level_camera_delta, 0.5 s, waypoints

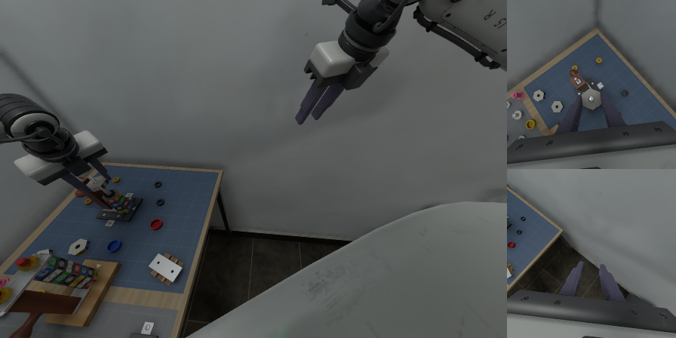R 138 224 381, -16 93 34, 91 0 42, 39. L -459 391 302, -31 93 21, 57 0 82, 43. Base. Head -25 48. Camera 1359, 0 74 67, 100 0 0

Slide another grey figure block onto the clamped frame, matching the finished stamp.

R500500500 L501545500500500500490 B500500500 E500500
